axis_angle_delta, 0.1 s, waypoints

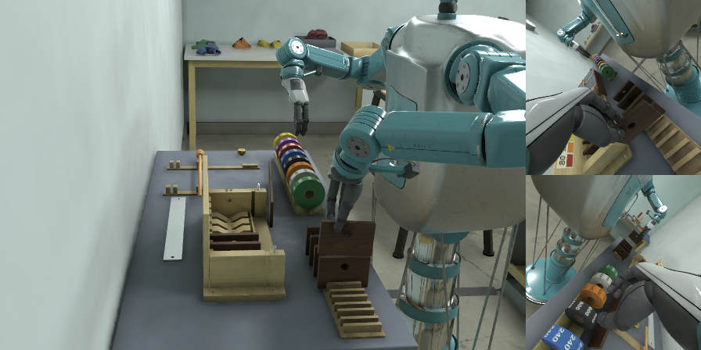R 293 -343 174, 0 0 -100, -2 100 0, 40, tips 15 19 124, 24 74 125, 6 74 125. L 306 269 165, 13 0 -99, -1 100 0, 6, tips 14 -35 125, 24 -56 126, 6 -57 125. Base. Camera 531 1236 601, -8 -94 -34, -100 8 3

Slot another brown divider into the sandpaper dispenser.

right position: 0.0 0.1 0.0; rotation: -0.36 -0.88 -0.32 0.5; gripper: 4.0; thumb: 0.0 0.1 0.0; index: 0.0 0.0 0.0; middle: 0.0 0.1 0.0
left position: 5.5 -4.8 0.6; rotation: -0.15 0.08 0.99 0.7; gripper: 0.0; thumb: 0.2 -1.7 -0.5; index: -0.2 1.1 -0.4; middle: 0.0 0.7 -0.4
base: 0.0 0.1 0.0
